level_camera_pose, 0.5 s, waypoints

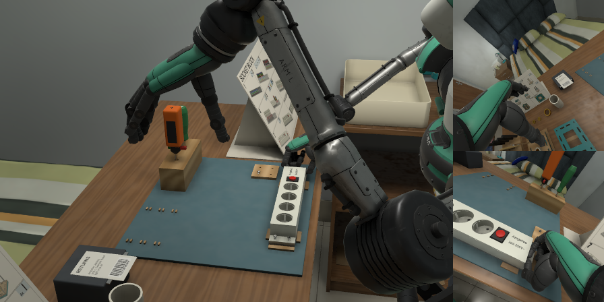R 176 752 1308, -6 97 -25, -98 -1 21, 0, tips 18 35 106, 19 54 109, 7 43 71, -10 40 63, -21 39 57. L -73 313 678, 0 100 1, 98 0 -20, 96, tips 15 12 123, 21 -106 124, 4 -106 125, -13 -107 122, -28 -104 102. Base. Camera 775, -1 45 89, 100 3 0
R544688577494597475402499521000t500500500i500500500m500500500r500500500l500500500 L482578419500600501598500480096t500500500i500500500m500500500r500500500l500500500 B500500500

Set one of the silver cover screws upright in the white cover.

R544688577492595470402499520000t500501499i501497498m500500499r500501499l500501498
